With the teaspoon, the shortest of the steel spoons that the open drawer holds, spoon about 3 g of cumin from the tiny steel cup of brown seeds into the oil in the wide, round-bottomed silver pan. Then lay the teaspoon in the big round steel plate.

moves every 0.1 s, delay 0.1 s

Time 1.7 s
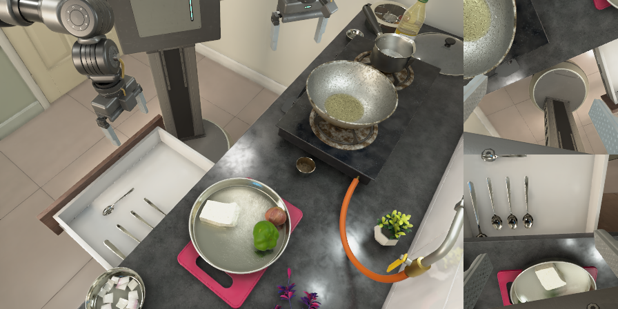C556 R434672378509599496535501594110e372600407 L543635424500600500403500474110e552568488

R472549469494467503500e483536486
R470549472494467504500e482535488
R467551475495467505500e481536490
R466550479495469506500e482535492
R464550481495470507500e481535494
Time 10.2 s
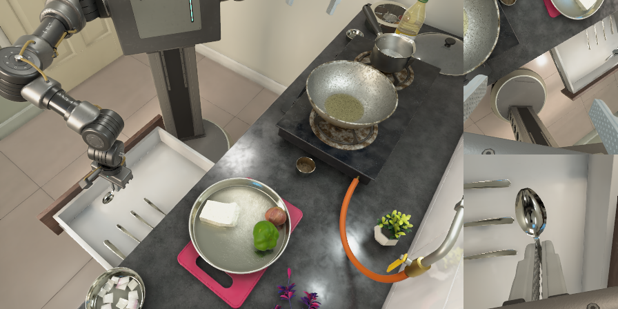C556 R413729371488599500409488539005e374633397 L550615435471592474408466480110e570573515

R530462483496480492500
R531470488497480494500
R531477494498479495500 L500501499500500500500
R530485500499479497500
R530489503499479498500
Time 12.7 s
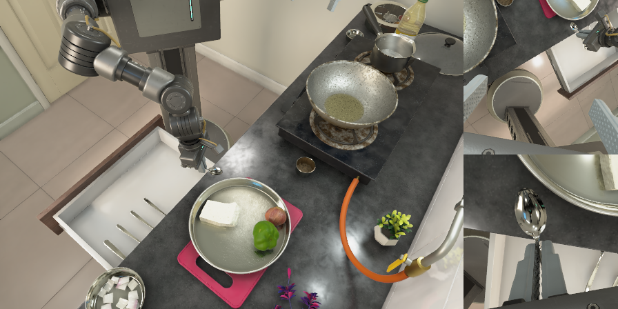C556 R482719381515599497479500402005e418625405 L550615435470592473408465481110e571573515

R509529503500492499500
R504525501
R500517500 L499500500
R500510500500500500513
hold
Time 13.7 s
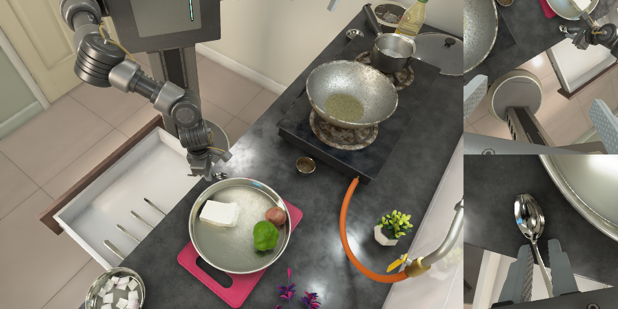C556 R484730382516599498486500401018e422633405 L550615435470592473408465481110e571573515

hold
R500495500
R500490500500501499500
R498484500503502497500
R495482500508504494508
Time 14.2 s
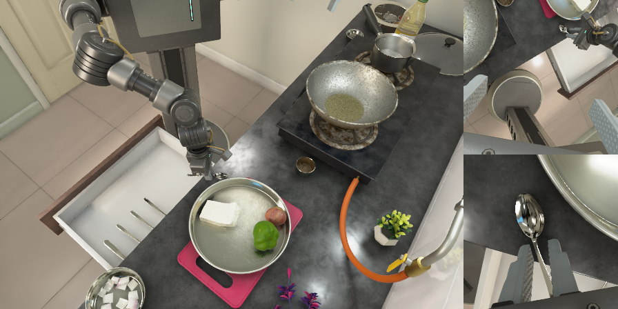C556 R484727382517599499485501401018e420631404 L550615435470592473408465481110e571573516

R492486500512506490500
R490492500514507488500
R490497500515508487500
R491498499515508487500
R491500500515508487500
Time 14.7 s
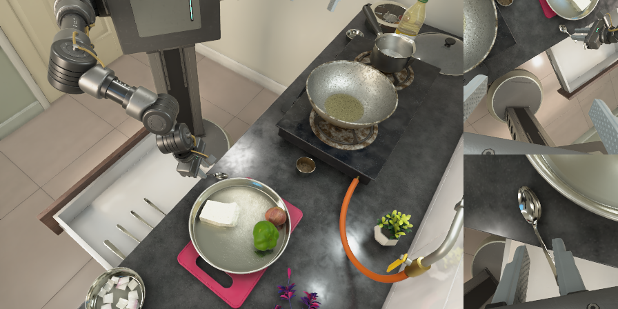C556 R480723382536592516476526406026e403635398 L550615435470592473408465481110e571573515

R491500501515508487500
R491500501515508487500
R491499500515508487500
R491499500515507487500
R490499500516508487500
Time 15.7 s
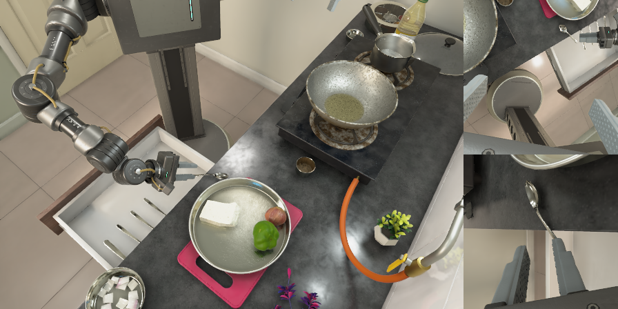C556 R472722382575554538477576439026e373660397 L550615435470592473408465481110e571573515

R492499500515507487500
R491499500515508487500
R491500500515508487500
R491500500515508487500
R491500500515508487500
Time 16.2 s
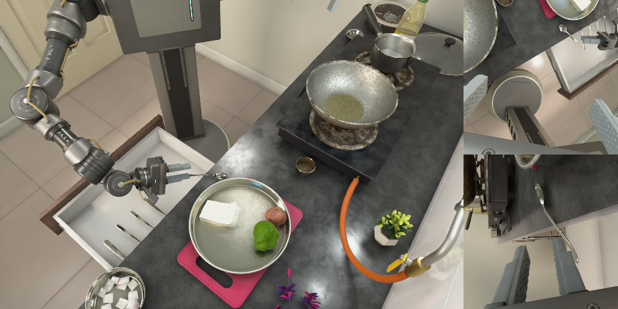C556 R468722382589527538489592462026e364676403 L550615435470592473408465481110e571573515

R492501500515508487500
R492503500515508488500
R493506500515508488500
R493509500515508488500
R495517500514508490500
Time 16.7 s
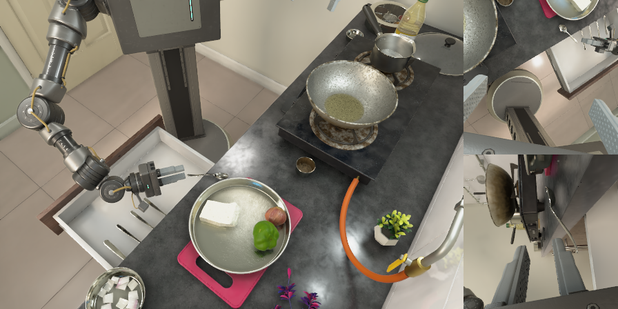C556 R464724382596500529505599486026e359692412 L550615435470592473408465481110e571573515

R497522500512507493500
R499521500509505496500
R500515500505503498500
R501508501
hold
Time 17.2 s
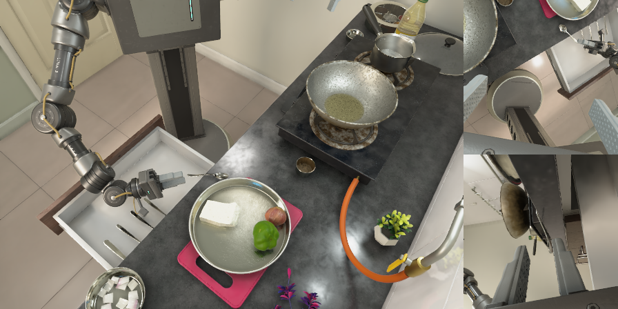C556 R463732382597490521511599498026e361701418 L550615435470592473408465481110e571573515

R500500500
hold
hold
R503500501501500499494
R507499502
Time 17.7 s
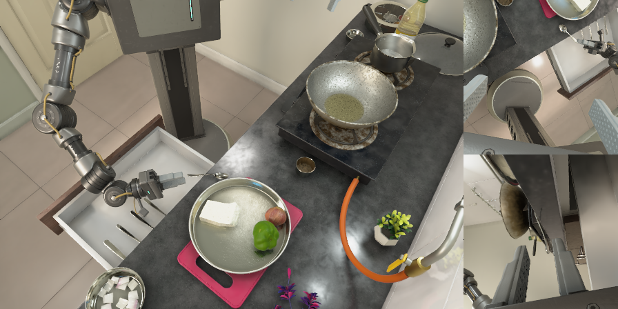C556 R463732382597489521511599498026e361702418 L550615435470592473408465481110e571573515

R514499503500500499500
R519498504499500499500
R522498505499500498500
R521498505500500498500
R517498504
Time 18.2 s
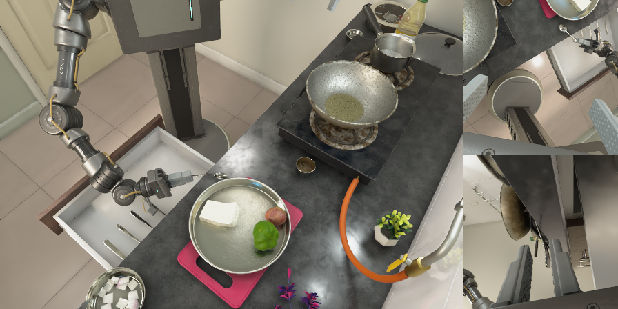C556 R472731384597487521514599498020e367704418 L550615435470592473408465481110e571573516

R511499503500500499500
R505500501
hold
R500500500
R500499500500500500480
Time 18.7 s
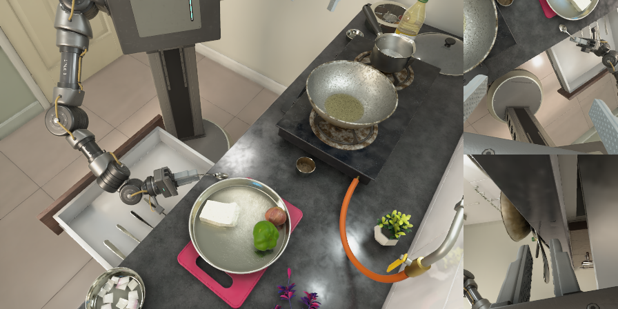C556 R475731384597486521515599498020e370704418 L550615435470592473408465481110e571573515

hold
R500500500
hold
hold
hold
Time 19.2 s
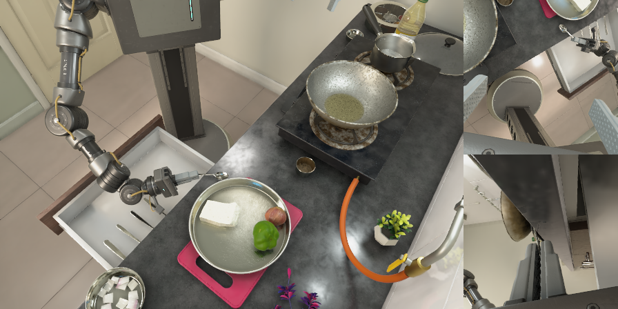C556 R475731384597486521515599498003e370704418 L550615435470592473408465481110e571573515

hold
hold
hold
hold
R500494500500501503500
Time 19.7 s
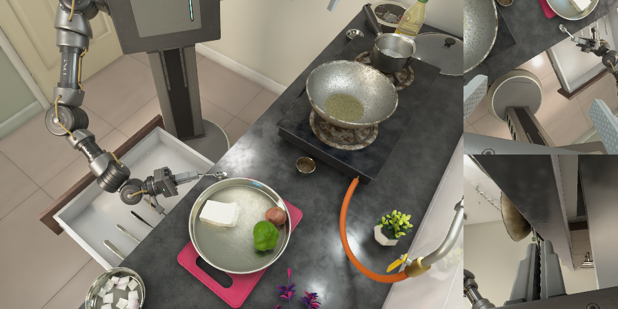C556 R475731384597486521515599498003e370704418 L550615435470592473408465481110e571573515

R500487500501502505500
R500473500502503509500
R502464501503504513500
R506460501505506516500e472474489
R512463501508508516500
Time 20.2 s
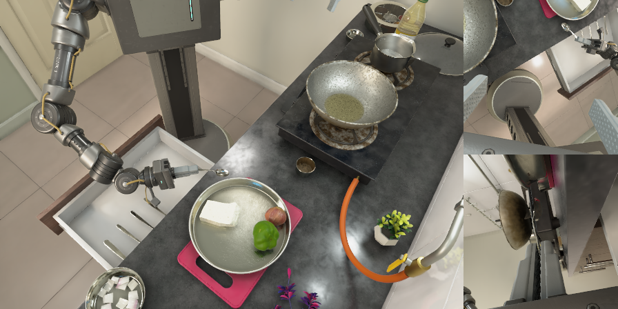C556 R476719384599501515498600502003e359697416 L550615435470592473408465481110e571573515

R518471501510508515500
R522476501511509513500
R525480501512509512500
R527483502513510512500
R528484501513510512500
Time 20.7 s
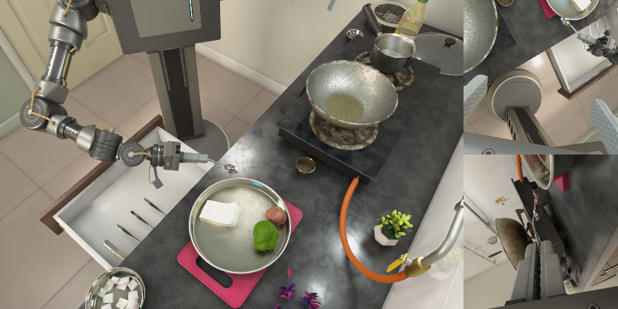C556 R486708385598522503478595523003e361690410 L550615435470592473408465481110e571573515

R528485501513510512500
R528485501513510512500
R528485501513509512500
R528484502513509512500
R527484501513510512500
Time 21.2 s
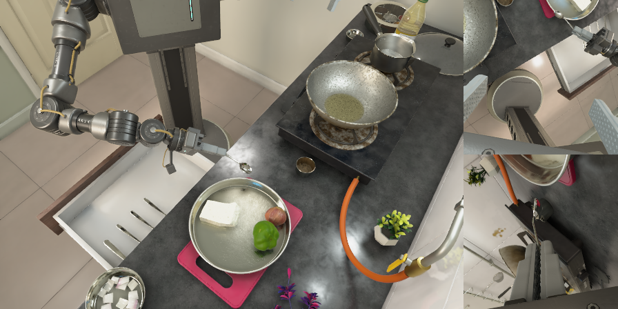C556 R499701385591541495466582546003e376682403 L550615435470592473408465481110e571573515

R528484501513510512500
R527485501513510512500
R527486501513509511500
R524487501512509511500
R518490501509507508500
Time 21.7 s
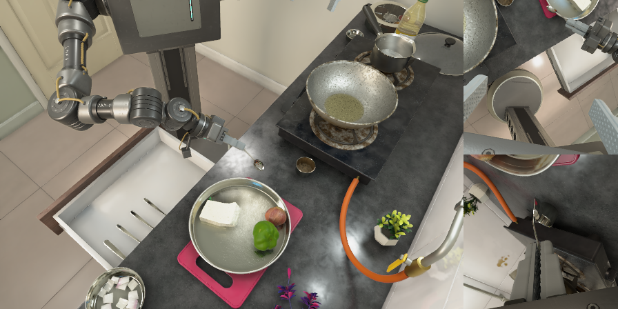C556 R512694385581558492462563568003e397668399 L550615435470592473408465481110e571573515

R512493501506505505500
R505497500503502503500
hold
R500499500500500500500
hold
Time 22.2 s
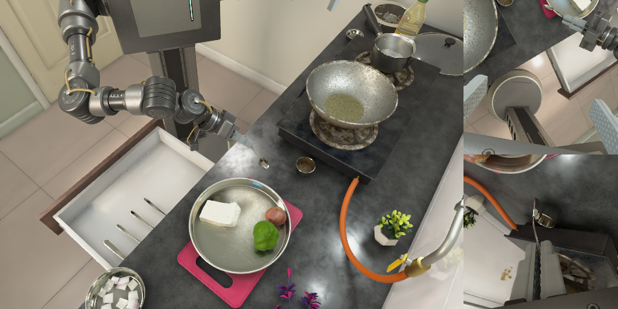C556 R515692385577563492462557573003e403663400 L550615435470592473408465481110e571573515

hold
R505500501501500500500
R511501503502499501500
R523502506503499501500
R533503509504498501500
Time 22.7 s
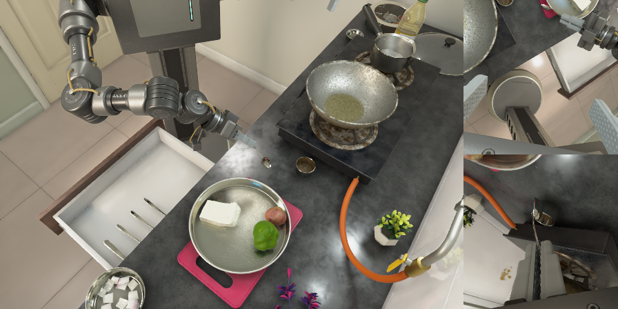C556 R520692386577563494461555574003e407662401 L550615435470592473408465481110e571573515

R541504511506498501500
R543503511506498502500
R543503511506499502500
R541504511506499502500
R535512508505499501500
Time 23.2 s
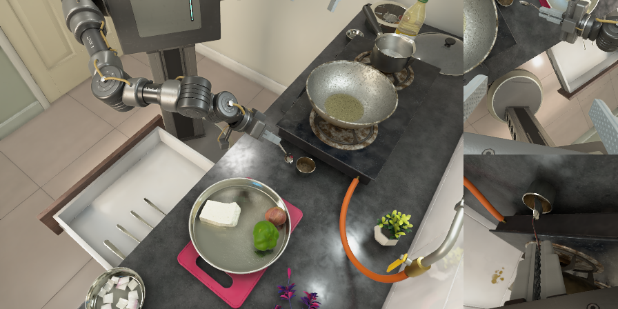C556 R540694391575566503457546578003e430656409 L550615435470592473408465481110e571573515

R526519504503499501500
R515526500
R507525498
R502522498500501499500
R501517498498501498500
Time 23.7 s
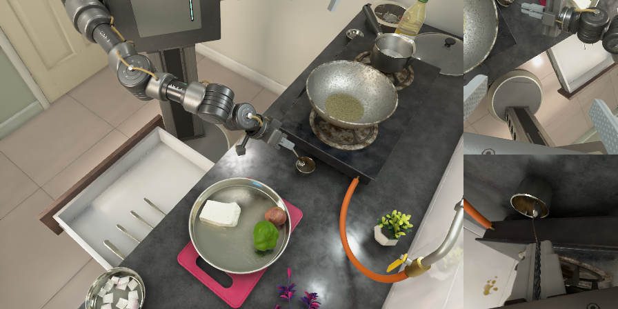C556 R547705392575566505456544579003e440658416 L550615435470592473408465481110e571573515

R501513501494502498500
R502510505490503498500
R502508508486504497500
R501507510484504496500e482521493
R501507510483504496500
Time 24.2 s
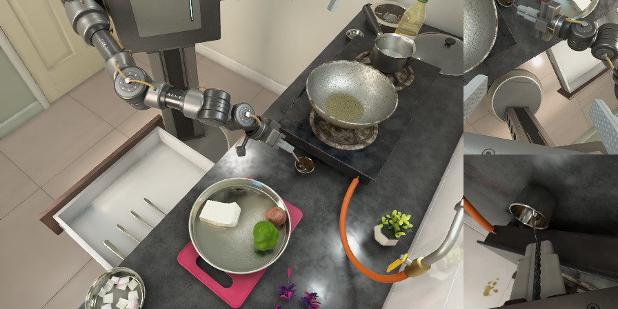C556 R548710394578562490462558572003e434667414 L550615435470592473408465481110e571573515

R501507509484504496500
R503507507485503496500
R503507505486503497500
R504507503487502497500
R504507502488502497500
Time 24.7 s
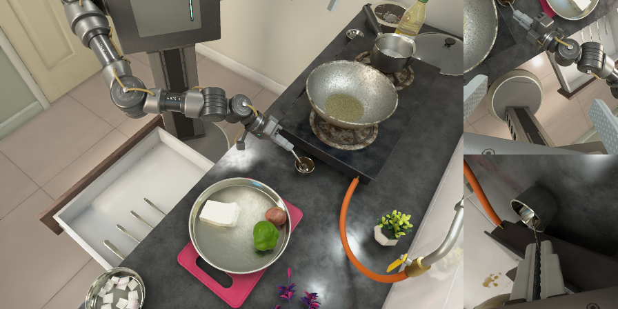C556 R550713397580553472469576557003e430674414 L550615435470592473408465481110e571573515

R503507502488501497500
R503505502489501497500
R502504503488501497500
R501503504487501496500
R499503506484501495500
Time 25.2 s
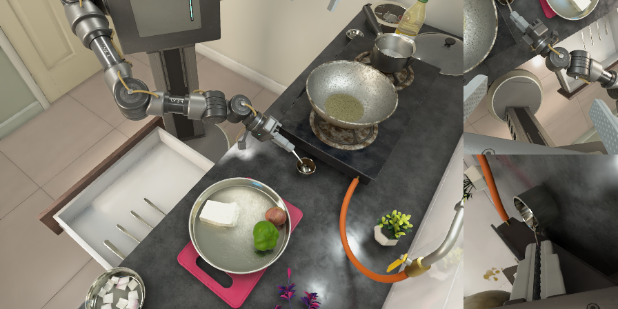C556 R551716399581543461474587541003e430677415 L550615435470592473408465481110e571573515

R498503507482501493500
R497501508482501491500
R495497507483501489500e503504504
R494488507487500490500
R494479506491499492500
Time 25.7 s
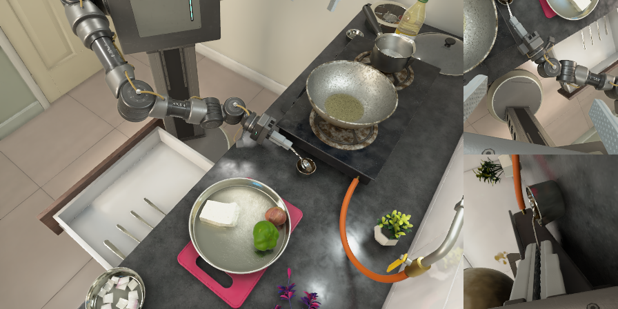C556 R549715402585519451487598516003e431680417 L550615435470592473408465481110e571573515

R495467506495497495500
R495459506496495496500
R496450506498491498500e486468479
R497447506499489499500e483461478
R497444505500488500500e483459479
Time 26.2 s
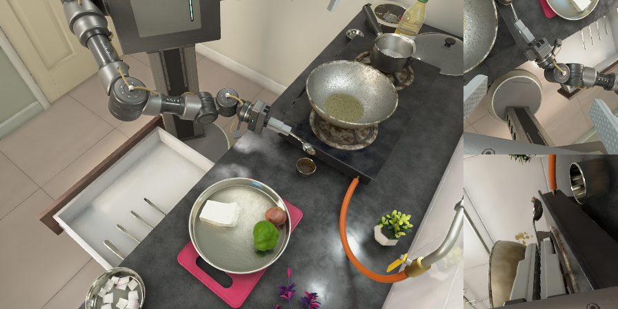C556 R547696405591512459491599509003e426668409 L550615435470592473408465481110e571573515

R497445506500488500500e484462483
R499445507501487500500e486462486
R502447510501487500500e490462490
R508454516503486500500e497467495
R515465524505486500500e507474501
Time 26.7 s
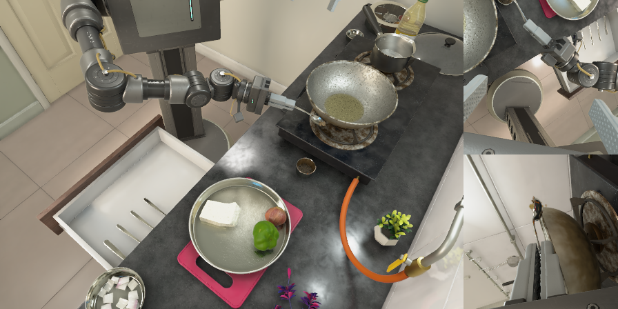C556 R547671409597512479489599509003e420651403 L550615435470592473408465481110e571573516

R522478529507486500500
R527488533509487500500
R529496535509488500500
R529499535509488500500
R529500534509488499500
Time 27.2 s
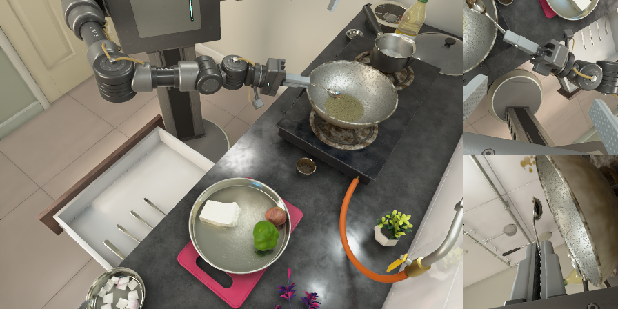C556 R560665424599514502486597519003e430648408 L550615435470592473408465481110e571573515

R527501531509489500500
R521501524506492500500
R513500516504495500500
R506500508e506500505
Re503498502
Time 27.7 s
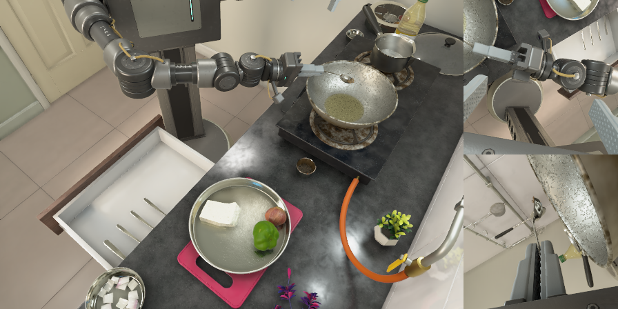C556 R569665435598513515484595527003e439651414 L550615435470592473408465481110e571573515

hold
hold
hold
hold
hold
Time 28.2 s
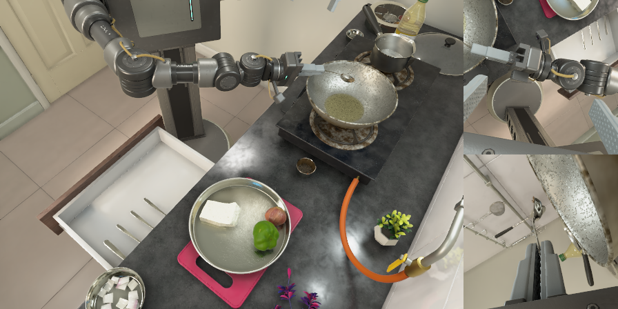C556 R569665435598513515484595527003e439651414 L550615435470592473408465481110e571573515

R499500499504500500500
R500501499508500499500
R500504498514501499500
R501505498517501499500
R501507498520502499500
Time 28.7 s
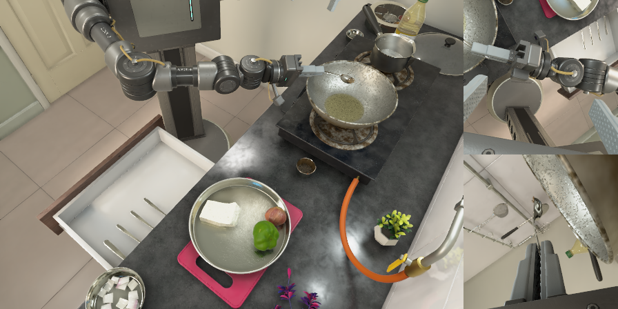C556 R569666434598509516485590541003e438656414 L550615435470592473408465481110e571573515

R502508499521502499500
R502509500521502499500
R503510501520501499500
R503510501520501499500e502522508
R503511501520502499500e502522509
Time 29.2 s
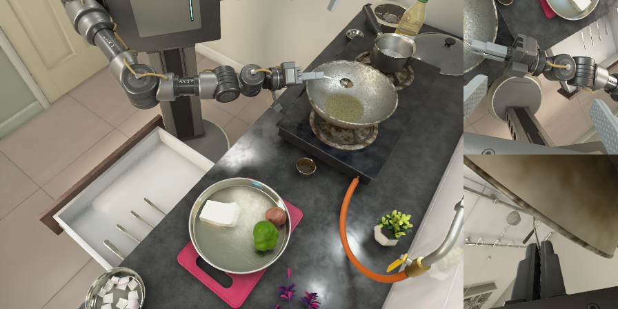C556 R571671434599502516487571569003e439668418 L550615435470592473408465481110e571573515

R503508500520502499500
R502507500521502499500
R501503499521502499500
R501500498521502499500
R500498497520501499500
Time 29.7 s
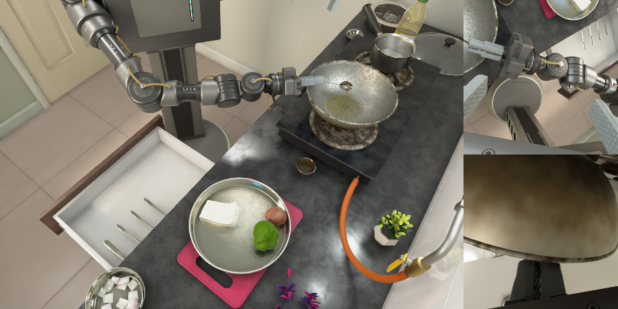C556 R572673433599496512491544589003e439678422 L550615435470592473408465481110e571573515

R500497496520501499500
R499495496520502499500
R499495496520502499500
R499496497517501499500
R499497496511501500500
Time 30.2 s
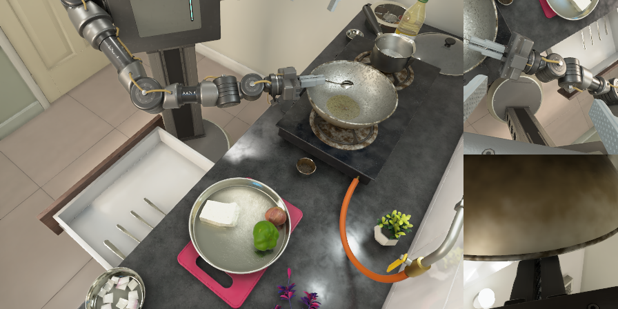C556 R571672432599491508494513599003e440684426 L550615435470592473408465481110e571573515

R495493492504500502500e496492491
R490486484497500505500e490479480
R482477472491499510500
R477471464487499513500
R472470458485499515500
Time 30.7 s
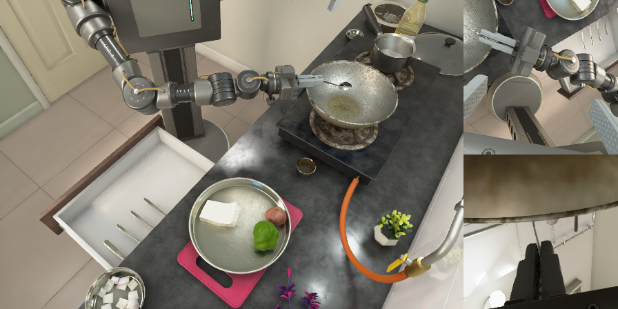C556 R566664422600502508492518598003e434673416 L550615435470592473408465481110e571573515

R472474458485499515500
R471478457486499515500
R472485458487499515500
R471495458486498515500
R473505461486498516500
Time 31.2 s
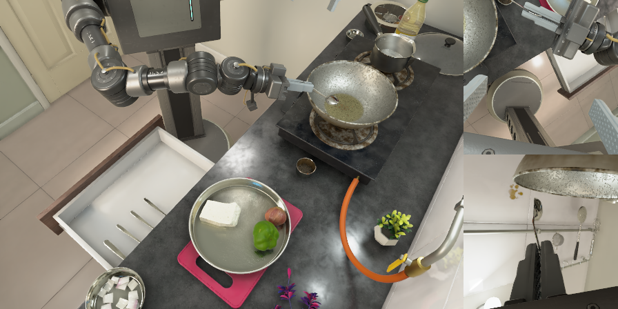C556 R552655402596528506483537591003e425648405 L550615435470592473408465481110e571573516

R478521470488497516500
R484534480490497516500
R491546490491497515500e507491504
R495551495492497514500
R497553498493497513500
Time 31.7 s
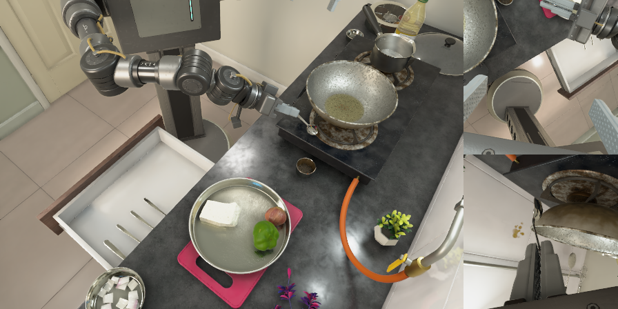C556 R545672393585552504468546583003e425640406 L550615435470592473408465481110e571574515

R496551499493497512500
R497543500494497511500
R497533499496498508500
R499518500498499505500
hold
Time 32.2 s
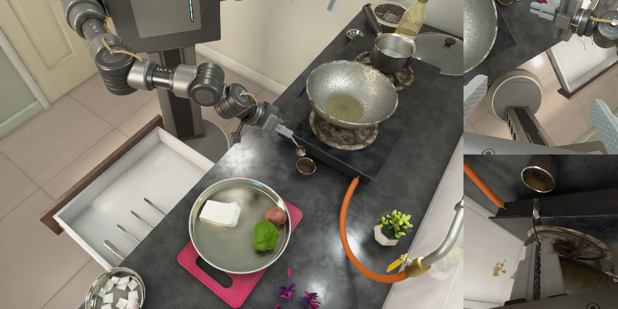C556 R544690393576565503458546578003e431643409 L550615435470592473408465481110e570574515

hold
hold
hold
R503504499501499500500
R505510498502499500500
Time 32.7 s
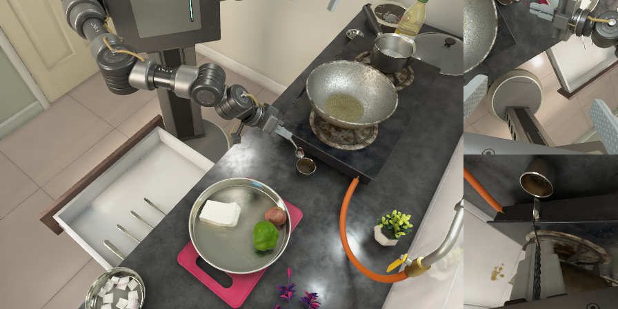C556 R544691393576565503457546578003e432643409 L550615435470592473408465481110e570574515

R507521496502499501500
R506527495502500501500
R505530496
R503528496
R502523498499500499500
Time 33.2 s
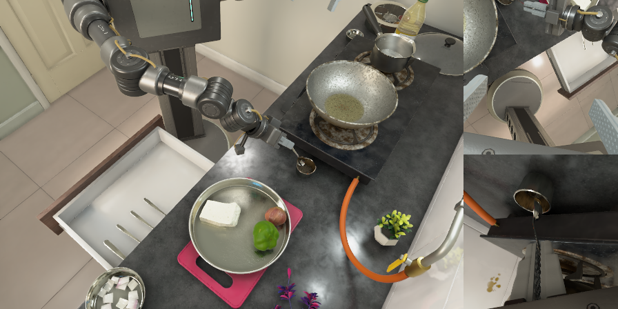C556 R547702391575566506456543579003e438650413 L550615435470592473408465481110e570574515

R500518498498501499500
R501513501494502498500
R501509504490503498500
R501507507486504497500
R501506509484504496500e487507492
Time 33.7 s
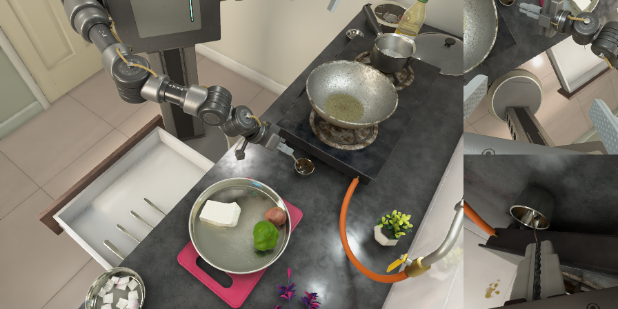C556 R548709392577564495460554574003e434656412 L550615435470592473408465481110e570574515

R501507510484504496500
R502507510484503496500
R503508508485503496500
R503507505486503497500
R504507504487502497500
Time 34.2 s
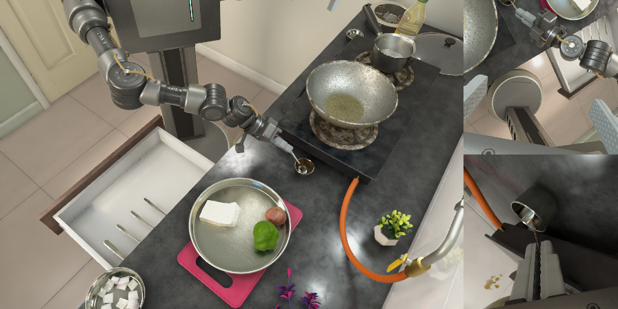C556 R549712395580555475468573560003e432660410 L550615435470592473408465481110e571573515

R505507503487502497500
R505506503488502497500
R504505503488502497500
R502504504488501497500
R501504505487501497500
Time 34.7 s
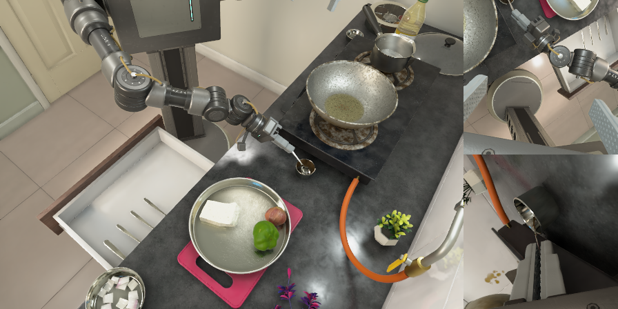C556 R551715397581545463473585545003e433664412 L550615435470592473408465481110e571573515

R500503506485501495500
R499503507482501493500
R497501508481500490500
R496497508483500489500e503515507
R495489508487500490500e498515504
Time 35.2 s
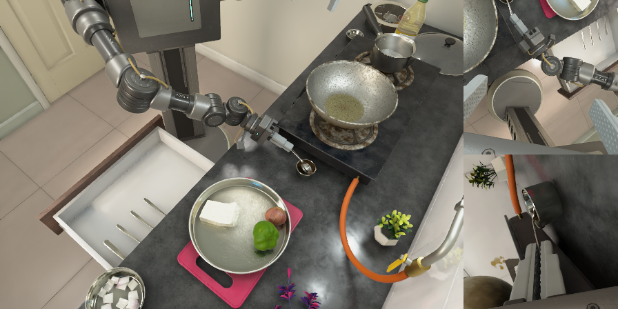C556 R550716400585524452484597520003e435668415 L550615435470592473408465481110e571573515

R494480507491500492500e493510499
R495468506494497495500e488503492
R496459507496494496500e485491487
R497451507498491498500
R497446507499489499500
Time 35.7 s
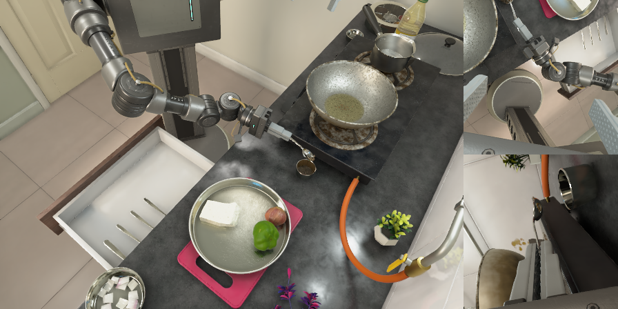C556 R548701404589512456491599509003e430667411 L550615435470592473408465481110e571573515

R497444506500488500500
R497445506500488500500e484459484
R499446508501488500500e485457488
R502447511501487500500e489459491 Le499501500
R508455517503486500500e495467496
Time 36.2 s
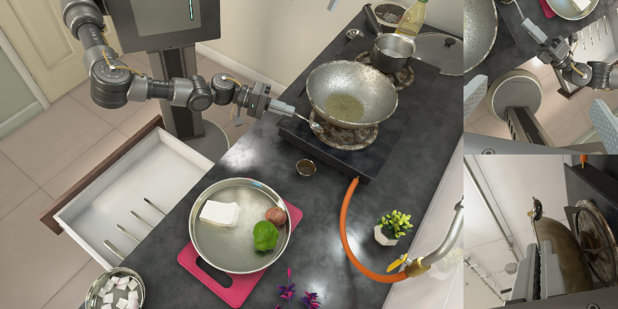C556 R547675407596512474490599508003e422648404 L550615435470592473408465481110e572573516

R514464524505485500500
R521477529507486500500
R526488533509487500500
R529496536509488500500
R529499535509488500500
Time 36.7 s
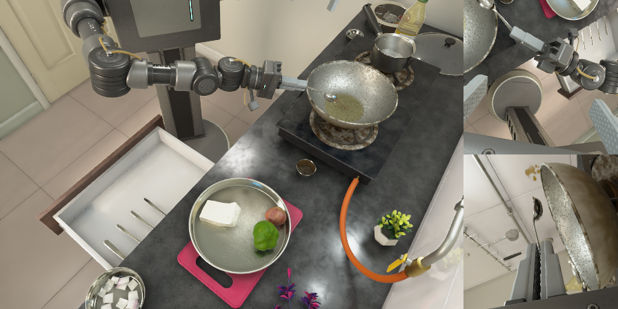C556 R557665421599514498487598517003e428643407 L550615435470592473408465481110e571573515

R528501534509489499500e527508516
R526501531508490499500
R520500525507492500500
R514500517504494500500
R506500508502497500500
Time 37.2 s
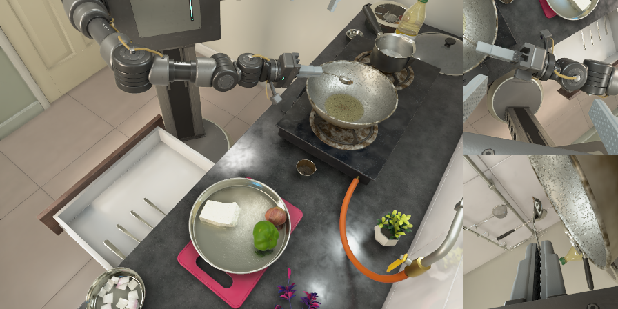C556 R569665434598513514484595526003e439646414 L550615435470592473408465481110e571573515

R502500503
hold
hold
hold
hold
